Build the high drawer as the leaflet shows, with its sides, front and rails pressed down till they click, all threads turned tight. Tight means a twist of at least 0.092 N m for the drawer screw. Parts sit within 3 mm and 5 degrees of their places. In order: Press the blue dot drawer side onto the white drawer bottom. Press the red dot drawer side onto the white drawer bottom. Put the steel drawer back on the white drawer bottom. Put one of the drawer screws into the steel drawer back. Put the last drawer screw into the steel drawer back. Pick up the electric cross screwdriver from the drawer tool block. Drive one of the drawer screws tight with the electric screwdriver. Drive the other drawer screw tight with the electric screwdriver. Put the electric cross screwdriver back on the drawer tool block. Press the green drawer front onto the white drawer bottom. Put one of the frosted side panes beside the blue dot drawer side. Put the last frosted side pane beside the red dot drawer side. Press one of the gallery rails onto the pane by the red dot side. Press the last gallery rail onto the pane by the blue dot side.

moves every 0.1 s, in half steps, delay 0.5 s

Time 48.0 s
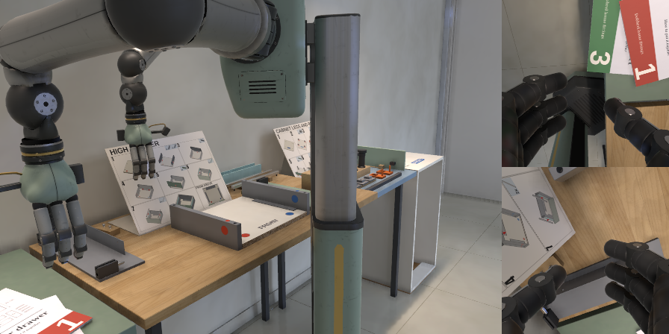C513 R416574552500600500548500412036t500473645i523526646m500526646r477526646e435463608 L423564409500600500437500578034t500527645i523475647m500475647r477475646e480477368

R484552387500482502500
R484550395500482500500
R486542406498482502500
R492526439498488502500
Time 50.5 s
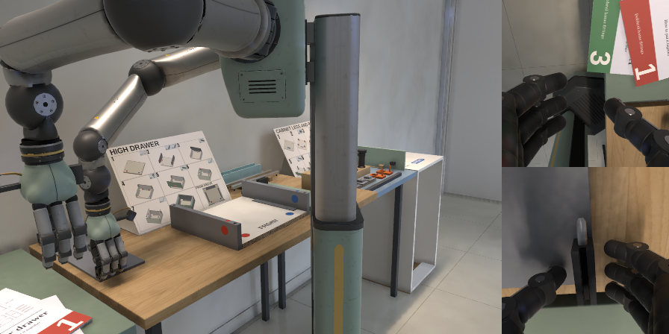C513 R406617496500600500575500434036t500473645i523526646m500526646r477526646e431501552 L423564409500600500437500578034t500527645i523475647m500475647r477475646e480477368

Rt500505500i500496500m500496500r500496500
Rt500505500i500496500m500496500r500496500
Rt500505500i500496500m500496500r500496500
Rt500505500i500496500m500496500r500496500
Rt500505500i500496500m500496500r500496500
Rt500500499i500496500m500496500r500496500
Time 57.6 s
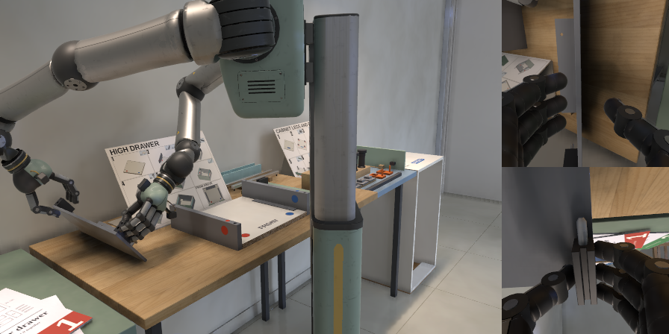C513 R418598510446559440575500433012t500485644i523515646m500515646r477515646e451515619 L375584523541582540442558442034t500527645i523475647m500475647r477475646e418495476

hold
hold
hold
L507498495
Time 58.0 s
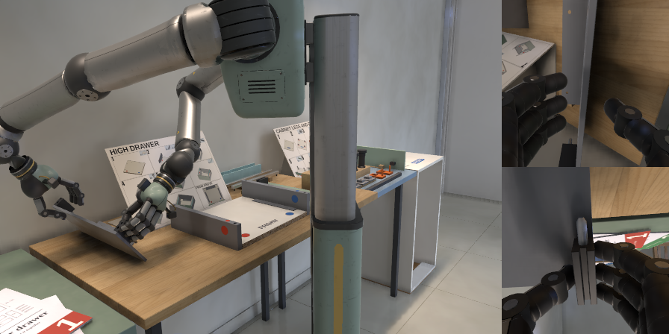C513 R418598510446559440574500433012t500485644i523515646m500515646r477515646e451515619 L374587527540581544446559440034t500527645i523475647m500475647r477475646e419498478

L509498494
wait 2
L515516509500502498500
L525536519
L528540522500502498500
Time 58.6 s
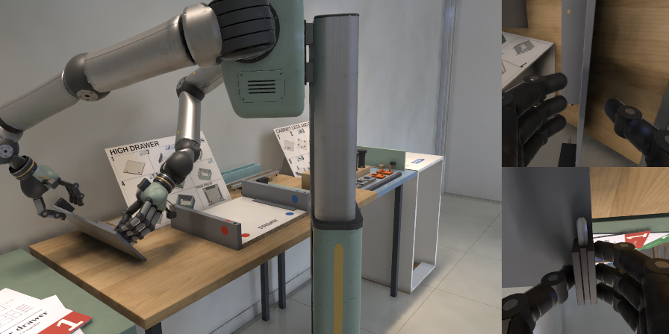C513 R418598510446559440574500433012t500485644i523515646m500515646r477515646e451515619 L374587527539581544446559440034t500527645i523475647m500475647r477475646e419497477

L524536521e509522506
L523534517e507520504
L520528514500500500500e509520508
L515516509e508516510
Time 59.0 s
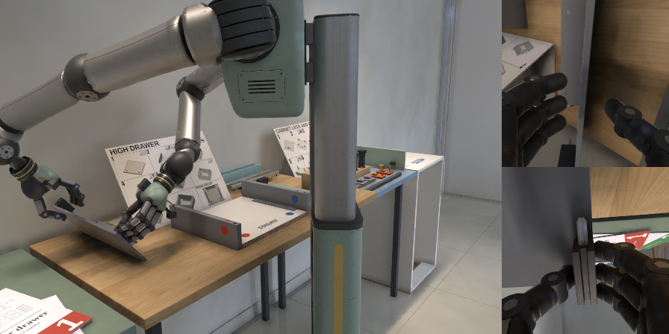C513 R418598510446559440574500433012t500485644i523515646m500515646r477515646e451515619 L376590528541580543446559440034t500527645i523475647m500475647r477475646e420500479

L508502502
hold
hold
Lt500496500i500503500m500503500r500503500
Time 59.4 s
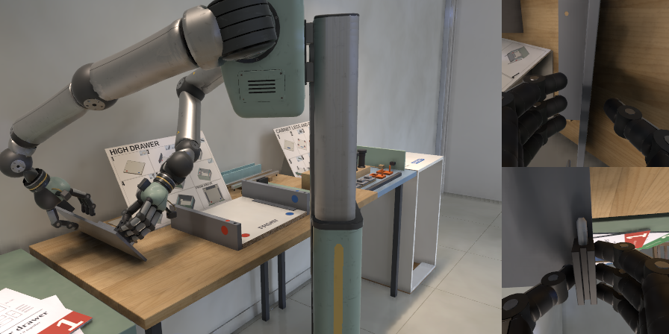C513 R418598510446559440575500433012t500485644i523515646m500515646r477515646e451515619 L380598533542580543446560441034t500527645i523475647m500475647r477475646e422504480

Lt500494500i500505500m500505500r500505500
Li500505500
Lt500494500i500505500m500505500r500505500
Lt500494500i500505500m500505500r500505500
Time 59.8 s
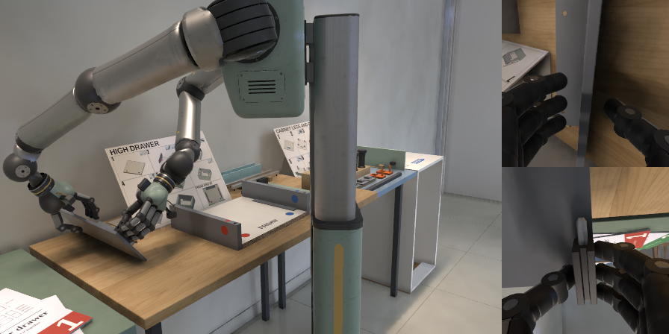C513 R418598510446559440575500433012t500485644i523515646m500515646r477515646e451515619 L381599534542580543446560441033t500527645i523475647m500475647r477475646e423505481

Lt500495500i500505500m500505500
Lt500495500i500505500m500505500r500505500
Lt500495500i500505500m500505500r500505500
Lt500495500i500505500m500505500
Lt500495500i500505500m500505500r500505500
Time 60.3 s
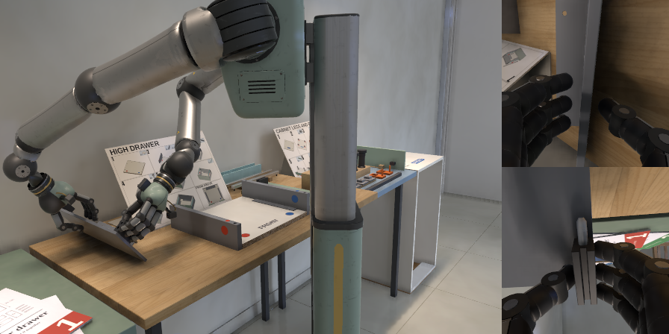C513 R418598510446559440575500433012t500485644i523515646m500515646r477515646e451515619 L381599534542580543446560441021t500520645i523481647m500481647r477481646e423505481

Lt500495500i500505500m500505500r500505500
Lt500495500i500505500m500505500r500505500
Lt500499500i500501500m500501500r500505500
Lt500494497i500503498m500503498r500502499
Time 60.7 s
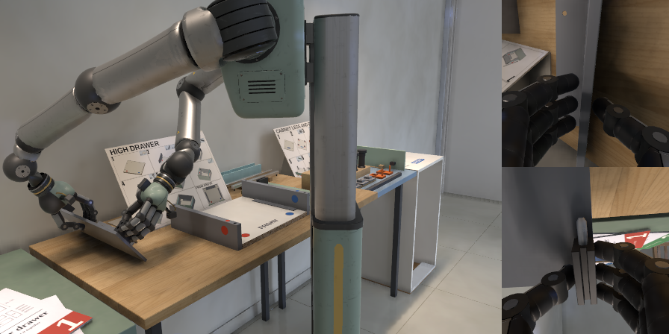C513 R418598510446559440575500433012t500485644i523515646m500515646r477515646e451515619 L381599534542580543446560441010t500515645i523486647m500487647r477486646e423505481

Lt500483492i500508496m500508496r500507497
Lt500474485i500514494m500514494r500512494
Lt500473483i500515493m500515493r500514493
Lt500474484
Lm500515493r500514493
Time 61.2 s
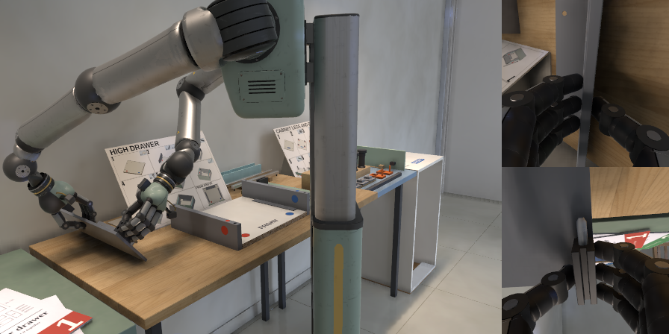C513 R418598510446559440575500433012t500485644i523515646m500515646r477515646e451515619 L381599534542580543446560441005t500512646i523489647m500489647r477490647e423505481

hold
hold
R502500498t500512495i500493497m500493497r500493497
Rt500499500i500499500m500499500r500499500
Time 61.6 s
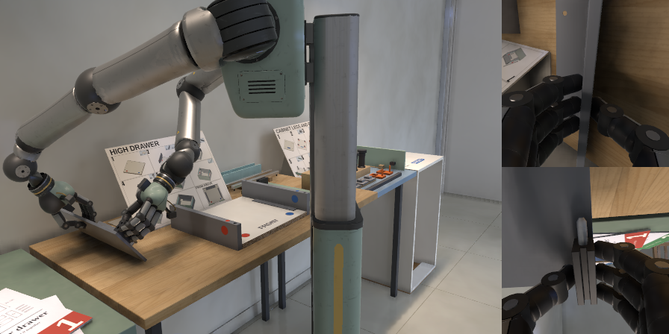C513 R418598510446559440575500433012t500485644i523515646m500515646r477515646e451515619 L381600534542580543446560441002t500510644i523490646m500490646r477490646e423505481

R502498498i500501500m500501500r500501500
hold
Rt500500499i500501500m500501500r500501500
Rt500499500i500501500m500501500r500501500 L505496497
Rt500495500i500505500m500505500r500505500
Rt500490500i500509500m500509500r500509500
Rt500490500
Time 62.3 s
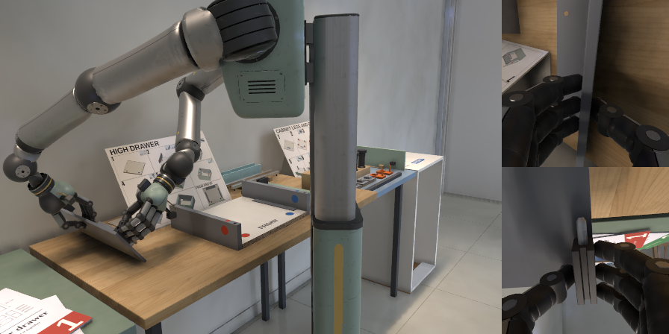C513 R418598510446559440574500433017t500483644i523517646m500517646r477517646e451515619 L381600534542580543446560441002t500510644i523490646m500490646r477490646e423505481

Rt500493500
hold
hold
hold
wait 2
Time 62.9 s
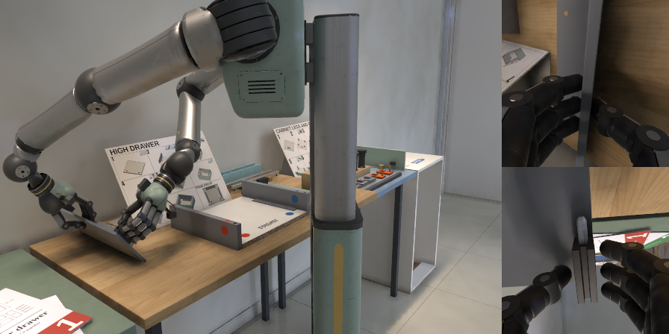C513 R418598510446559440574500433033t500475645i523525646m500525646r477524646e451515619 L381600534542580543446560441002t500510644i523490646m500490646r477490646e423505481

hold
R503500496
R501500494
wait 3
R514482511e520502524 L507488497489498512500e488476487
R526466523e542502547 L511478498479498522500e470454455
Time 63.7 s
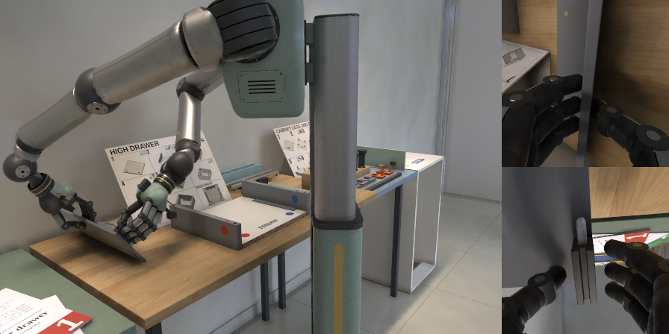C513 R418598509446559440574500433036t500472645i523526647m500526646r477526646e451515619 L381600534542580543446560441002t500510644i523490646m500490646r477490646e423505481

R529456528505500497500e543494551 L512470500472502527500e470450445
R526452523509500494500 L508472500470502529500e480456466
R518456512515500487500e477442512 L504476499473500525500
R508460502520500480500e437414479 L502482498477500522500
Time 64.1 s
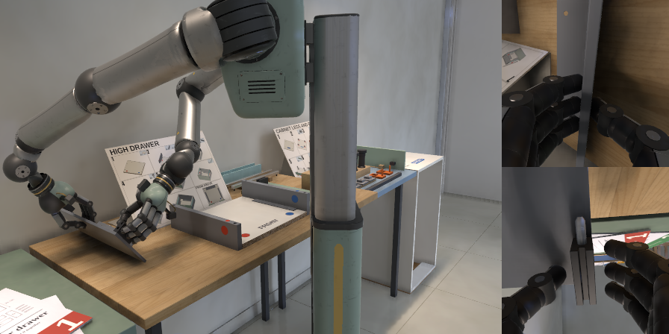C513 R419596510446559440574500433036t500472645i523526647m500526646r477526646e453515621 L381600534539583541445556438002t500510644i523490646m500490646r477490646e421503479

R502466498527500477500 L502488498482500519500
R498466498529500475500 L504492499482500517500
R498464498532500474500 L506492499480500517500
R498462498534500472500 L506492501480500518500
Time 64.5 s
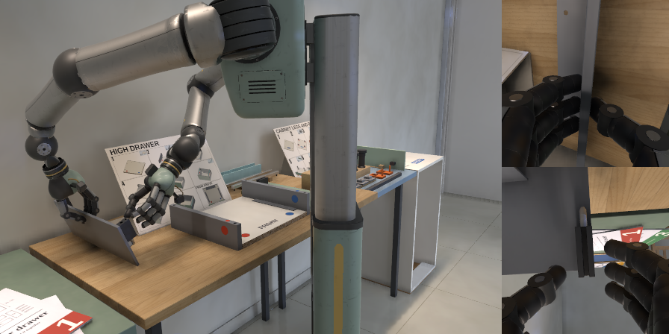C513 R424587515449565444574500433036t500472645i523526647m500526646r477526646e456509629 L382595534521595522436530430002t500510644i523490646m500490646r477490646e417494470

R500468500529502475500 L506482501483500515500
R500484500517502487500 L504456499492500509500
R500494500 L504446499
L502464498t500475486i500516493m500516493r500515493
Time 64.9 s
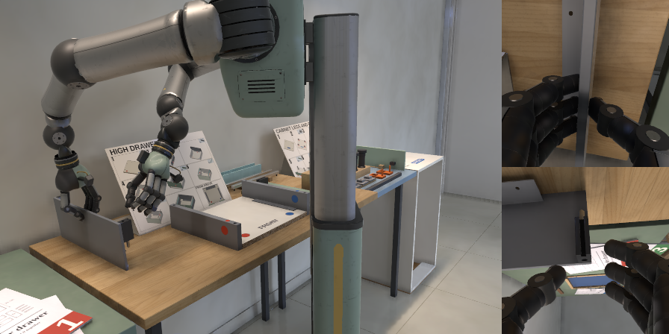C513 R424580515463583457575499434036t500472645i523526647m500526646r477526646e441492618 L382594534508599508433511427002t500510644i523490646m500490646r477490646e417490473

L504486499
hold
hold
hold
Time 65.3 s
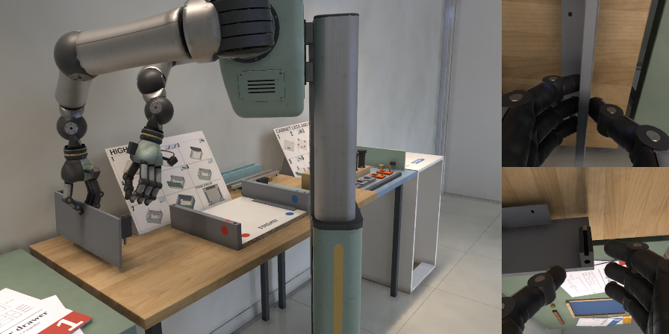C513 R424576516472591469574500433036t500472645i523526647m500526646r477526646e434483607 L382587534500600500432500426002t500509644i523490646m500490646r477490646e416485475

hold
L502496500
hold
hold
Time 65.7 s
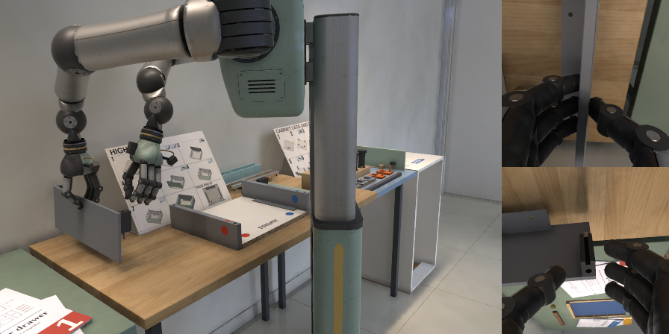C513 R424576516472591469574500433036t500472645i523526647m500526646r477526646e434483607 L382586534500600500432500426002t500510644i523490646m500490646r477490646e416484475

hold
R513482549505506495500e515474536 L502440498
R525466601510514490500e535452568 L502386498e498418491
R529458620513516488500e550450585 L504362501e502390492
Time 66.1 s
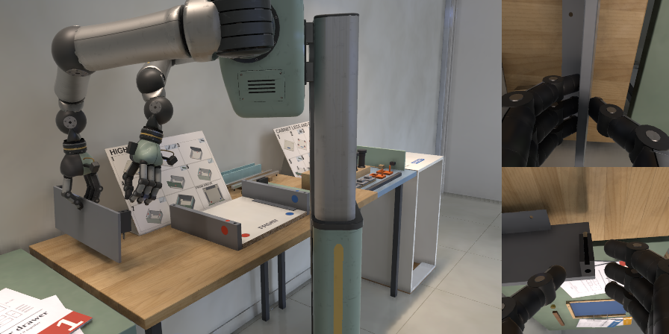C513 R424576516472591469574500433036t500472645i523526647m500526646r477526646e434483607 L382586534500600500432500426002t500510644i523490646m500490646r477490646e416484475

R531458622513516488500e560454587 L506364501e510390500
R529462620513516488500e571458585 L509374498e516402503
R527460622513516488500e581462585 L513378496e522404500
R527460622511516486500e592468583 L534400492e521420488
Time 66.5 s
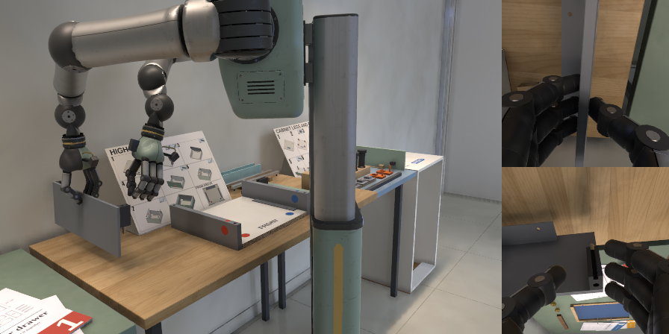C513 R426573526474593474571500430036t500472645i523526647m500526646r477526646e437477614 L381575534500600500432500426002t500510644i523490647m500490646r477490646e416476473

R527460620511516486500 L561430490500502500500e517436477
R527460620511516486500 L592460488500504498500e513452466
R528460618511516486500 L611482485500506498500e507470465
R527460620511516486500 L611494485500514500500e504482470
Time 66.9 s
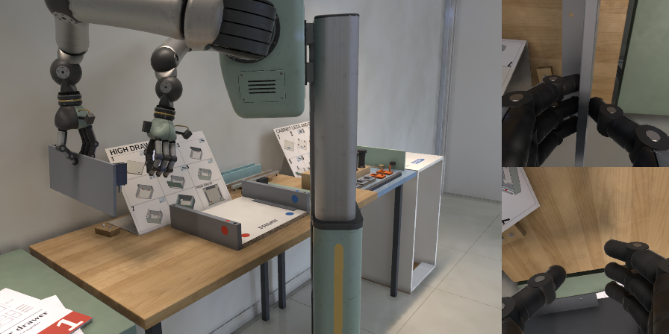C513 R432564554480597484562500422036t500472645i523526647m500526646r477526646e453468633 L383548534500600500432500426002t500510644i523490647m500490646r477490646e419453471

R526460617511516486500e595494535 L598496487500524500500e502488480
R522468596509514487500e571498522 L569496491498530498500e502492490
R516476574506510489500e548500514 L542496494498532498500e504490499
R514480564506510491500e537492507 L530498494500532500500
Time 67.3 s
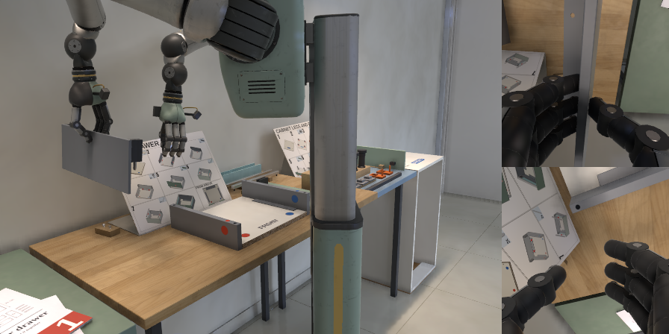C513 R438556580489599492553499415036t500472645i523526647m500526646r477526646e476465648 L401539532500600500430500428002t500510644i523490647m500490646r477490646e421442463

R512480553505508493500e532478504 L530498494500534500500
R510486531e516480499 L530496494500546500500
L527494495500560500500
L511494496500564500500
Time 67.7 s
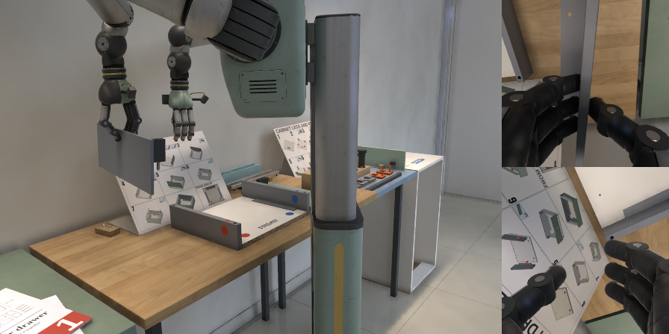C513 R443549601497600498544499410036t500472645i523526647m500526646r477526646e493465654 L416539530500600500417500444002t500510644i523490647m500490646r477490646e422440460

L497498495498566500500
L486500497498564500500e500500508
L484512501500556500500e496508507
L488550500502538500500e489528516
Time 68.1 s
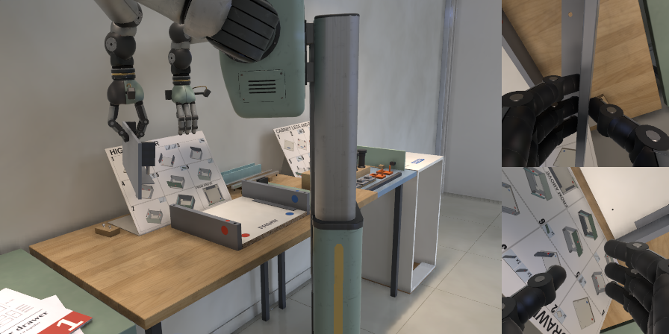C513 R444547609500600500541500409036t500472645i523526647m500526646r477526646e499462655 L422539530500600500403500476002t500510644i523490647m500490646r477490646e424437460

L496576497500518502500e482544521
L501554496t500476487e487532516
hold
L504494499502500500500
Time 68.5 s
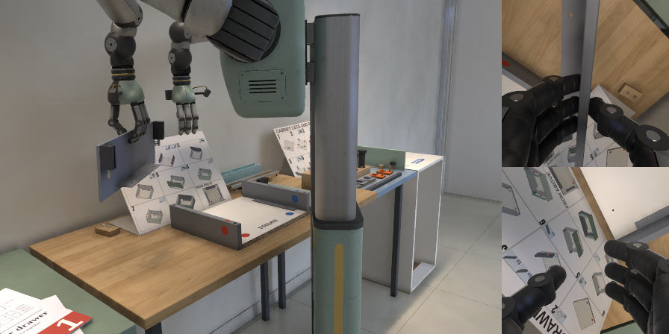C513 R444547609500600500541500409036t500472645i523526647m500526646r477526646e498462655 L420540530500600499403501522002t500510644i523490647m500490646r477490646e424437462

L505494497
hold
hold
hold
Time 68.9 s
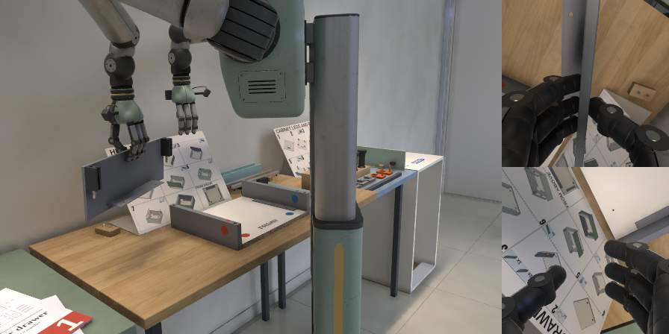C513 R444547609500600500541500409036t500472645i523526647m500526646r477526646e498462655 L419552529500600499405500530002t500510644i523490647m500490646r477490646e421443464

R500498498 L500496498
L500496498
hold
hold
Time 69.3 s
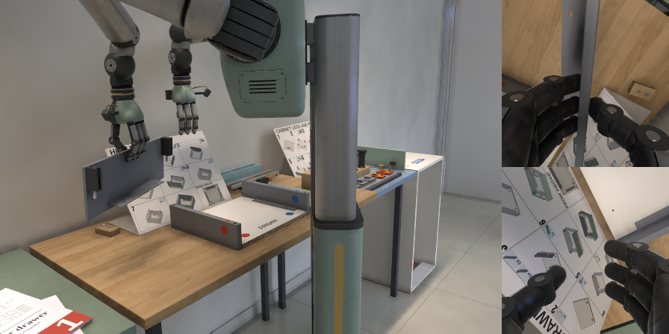C513 R444547609500600500541500409036t500472645i523526647m500526646r477526646e498462655 L419551529500600499405500531002t500510644i523490647m500490646r477490646e421443464

B499499499
B495494490
B487484476
B478474460
B471465448
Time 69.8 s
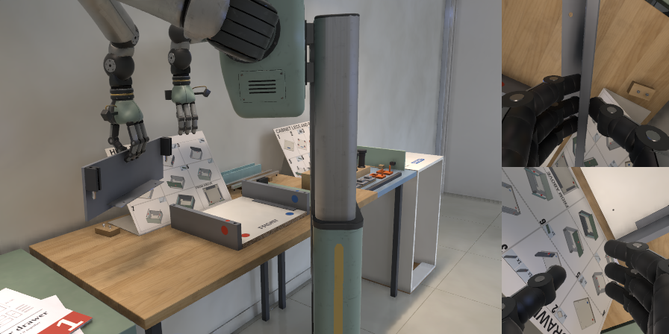C513 R444547609500600500541500409036t500472645i523526647m500526646r477526646e498462655 L418551529500600499405500530002t500510644i523490647m500490646r477490646e421443464

B465459437
B462457433
B460456430
B463458434
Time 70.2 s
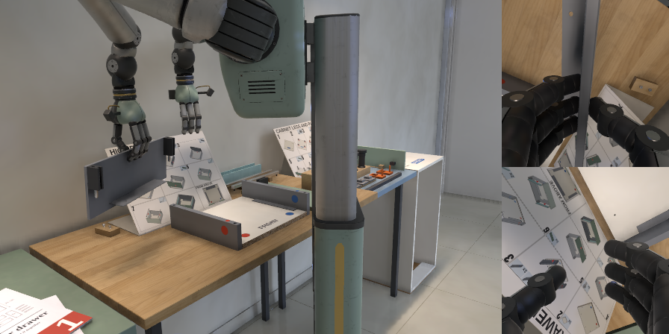C513 R452546615501600501537500407036t500472645i523526647m500526646r477526646e514462662 L422552537500600500406500535002t500510644i523490647m500490646r477490646e424443476

B468463442
B474470452
B481479466
B490489482
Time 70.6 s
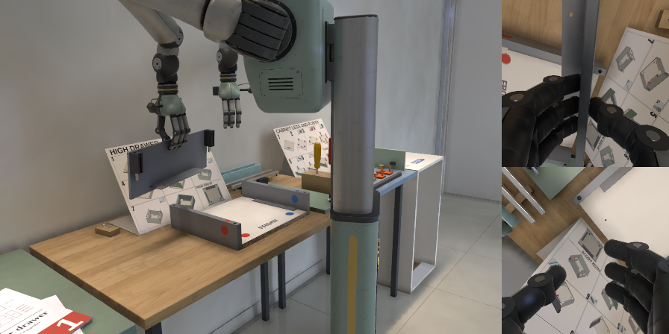C513 R493547645500600500518500402036t500472645i523526647m500526646r477526646e563462677 L449551574500600499415500552002t500510644i523490647m500490646r477490646e438443513

hold
hold
hold
hold
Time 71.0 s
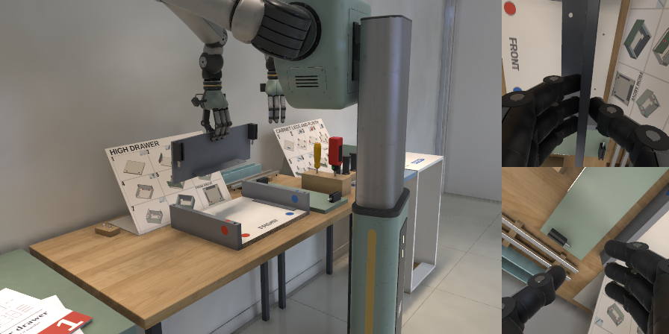C513 R530547661500600500502500400036t500472645i523526647m500526646r477526646e599462681 L476551598499600499424500566002t500510644i523490647m500490646r477490646e452443537

hold
hold
hold
hold
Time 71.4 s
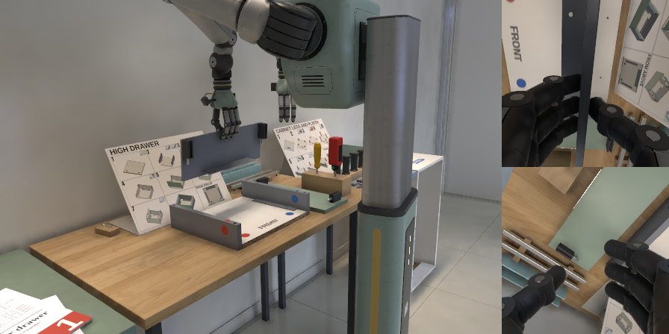C513 R533547661500600500500500400036t500472645i523526647m500526646r477526646e601461681 L477552599500600499426500567002t500510644i523490647m500490646r477490646e453443538

hold
L496500499
L483518514
L466538529
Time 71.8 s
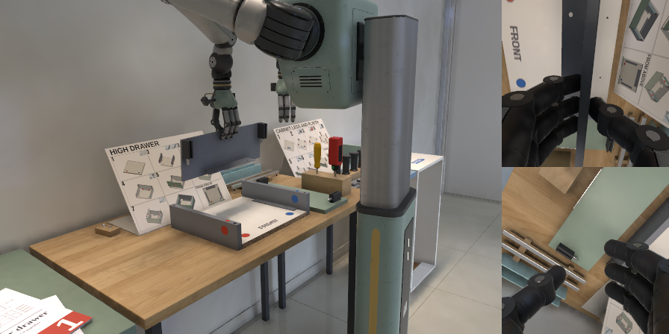C513 R535547662500600500500500400036t500472645i523526647m500526646r477526646e602462681 L479551600499600499426500567002t500510644i523490647m500490646r477490646e454443539

L455548535
L451550536500498500500
L454546531
L459540526
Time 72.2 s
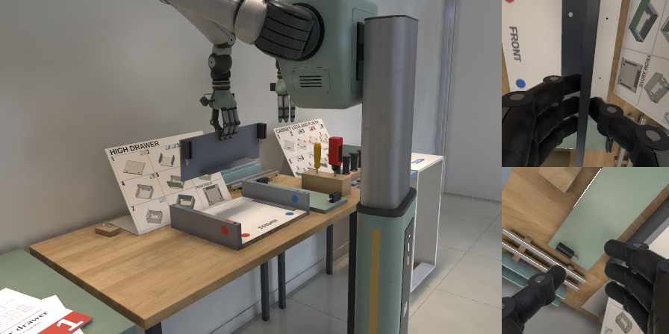C513 R533547661500600500500500400036t500472645i523526647m500526646r477526646e602462681 L477552600500600499426500567002t500510644i523490647m500490646r477490646e454444540

L475522516
L489508507
hold
hold
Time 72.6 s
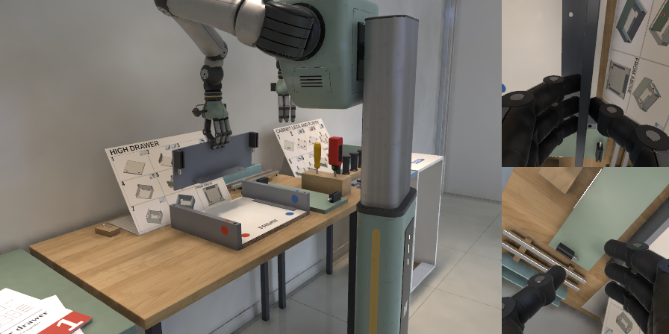C513 R534547662500600500500500400036t500472645i523526647m500526646r477526646e602462681 L467564608500600499425501566002t500510645i523490647m500490646r477490646e454454546

L501496498
hold
hold
hold
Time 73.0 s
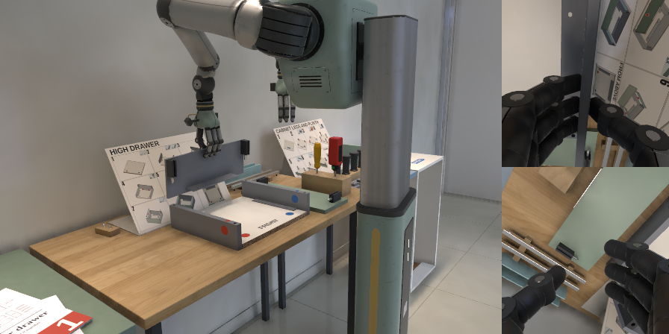C513 R534547662500600500500500400036t500472645i523526647m500526646r477526646e602462681 L462569612500600499425501566002t500510645i523490647m500490646r477490646e455457548

hold
hold
L503494495
L503494497
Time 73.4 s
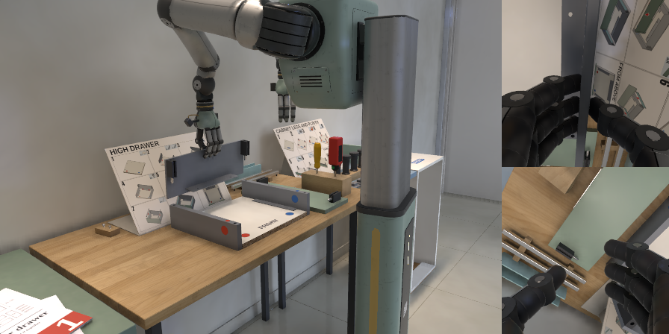C513 R534547662500600500500500400036t500472645i523526647m500526646r477526646e602462681 L462569612500600499425500566002t500510645i523490646m500490646r477490646e455457548

L503494497
hold
hold
hold
L493518504493500496500
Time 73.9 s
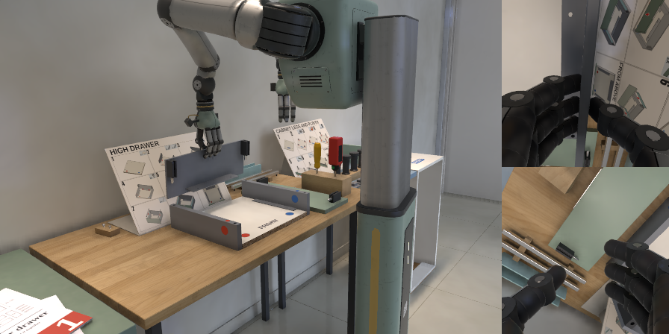C513 R534547662500600500500500400036t500472645i523526647m500526646r477526646e602462681 L462569612500600499425500566002t500510645i523490646m500490646r477490646e455457548

L488542509485498489500
L492554508
L498556500498500499500e504560516
L503554493e500554508
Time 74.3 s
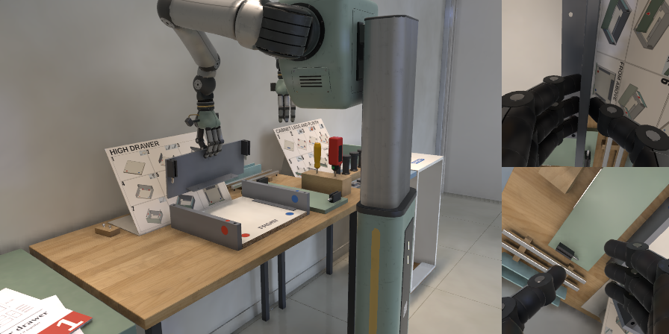C513 R534547662500600500500500400036t500472645i523526647m500526646r477526646e602462681 L463569612500600499425500566002t500510645i523490646m500490646r477490646e455457548

L504542489e501544504
L504524493e499530502
L503510495e498522500
hold
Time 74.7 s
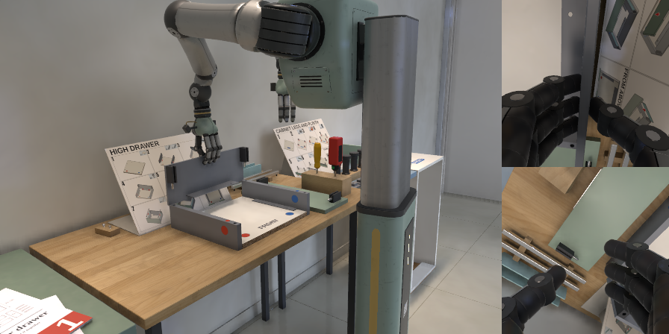C513 R534547662500600500500500400036t500472645i523526647m500526646r477526646e602462681 L461579614505600492425509565002t500510645i523490647m500490646r477490646e458468555

L501498496
hold
hold
L501496496
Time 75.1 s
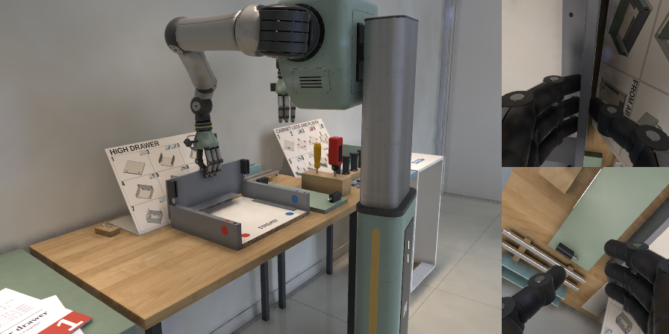C513 R534546662500600500500500400036t500472645i523526647m500526646r477526646e602462681 L462588613505600492425509566002t500510645i523490646m500490646r477490646e457475555

L501500496
L501504496
L501506496
L501506496
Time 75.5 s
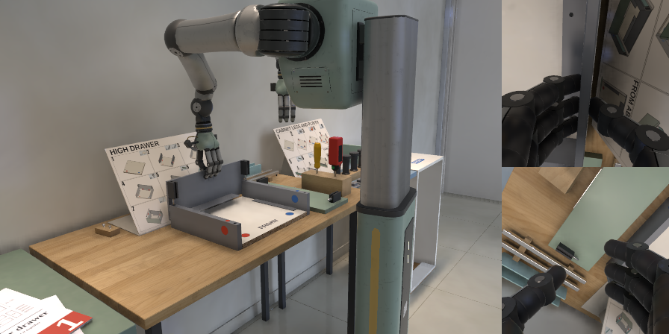C513 R534547662500600500500500400036t500472645i523526647m500526646r477526646e602462681 L462588613504600492425508566002t500510645i523490646m500490646r477490646e457475554

L501508496
L501506496
L501506496
L500506498
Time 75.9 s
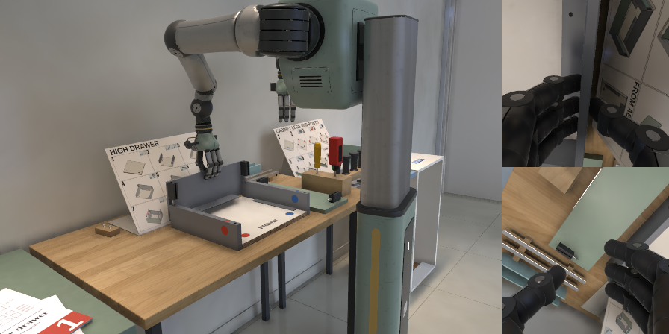C513 R534547662500600500500500400036t500472645i523526647m500526646r477526646e602462681 L462589613505600492425508566002t500510645i523490646m500490646r477490646e457476554

L501506498
L501506496t500477487i500516492m500516492
hold
hold
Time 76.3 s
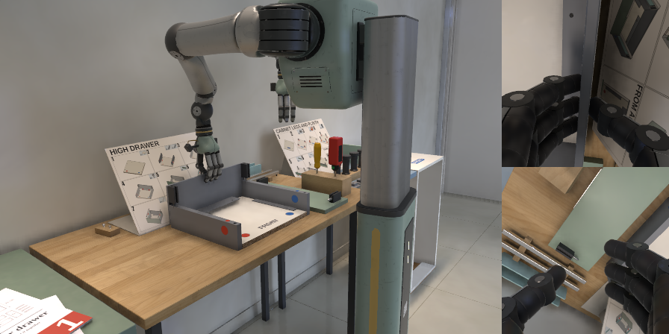C513 R534547662500600500500500400036t500472645i523526647m500526646r477526646e602462681 L462592613505600492425508566002t500510645i523490647m500490646r477490646e457478555

hold
L501498496
L499502496502500500500
L499506496
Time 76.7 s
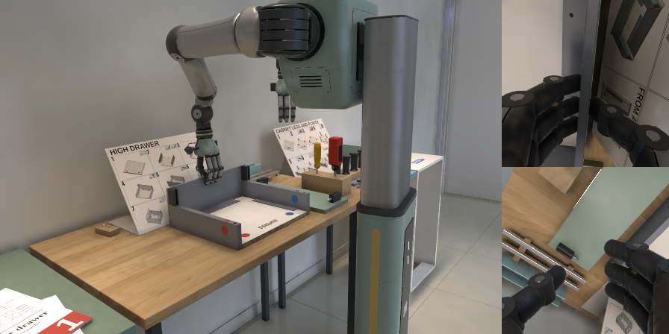C513 R534547662500600500500500400036t500472645i523526647m500526646r477526646e602462681 L462594613505600493425508566002t500510645i523490646m500490646r477490646e457480555

L499510494
L499512494
L501496498
hold
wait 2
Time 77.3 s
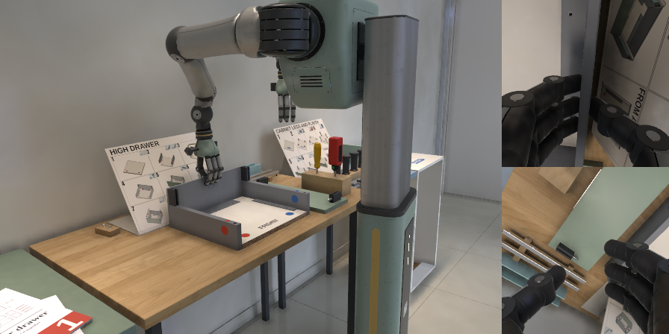C513 R534547661500600500500500400036t500472645i523526647m500526646r477526646e602462681 L462594613505600493425508566002t500510644i523491646m500491646r477490646e457480555

hold
hold
L501500496t500487494i500509496m500509496r500509496
Lt500499500i500501500m500501500r500501500
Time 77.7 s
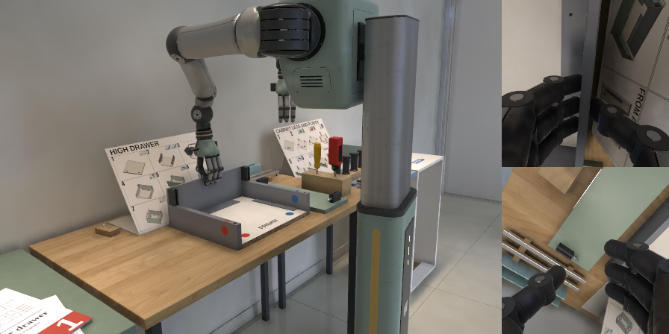C513 R534547662500600500500500400036t500472645i523526647m500526646r477526646e602462681 L462594613505600493425508566002t500510644i523491646m500491646r477490646e457480555

Lt500501500i500499500m500499500r500499500
hold
Lt500500499i500499500m500499500r500499500
Lt500501500i500499500m500499500r500499500
